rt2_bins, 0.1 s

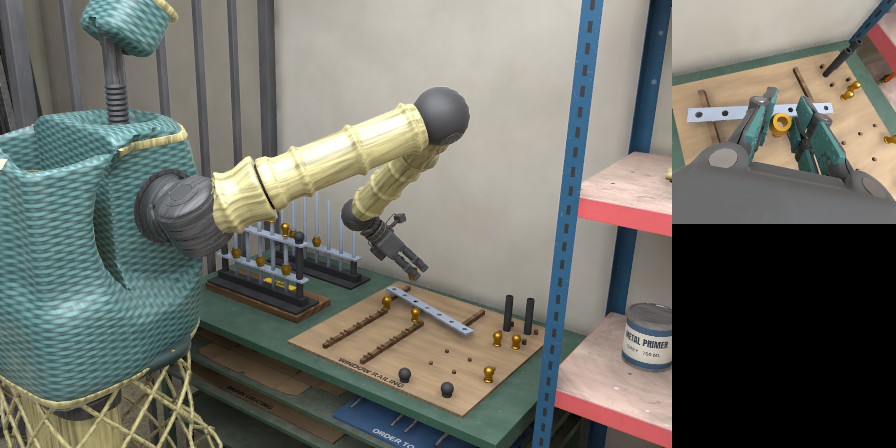R 740 -260 163, 60 -38 -71, -53 -85 0, 27. Base. Camera -709 -1331 915, 69 65 -33, 69 -73 0

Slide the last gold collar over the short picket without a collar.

0 132 145 136 128 127 136 254 128 128 128
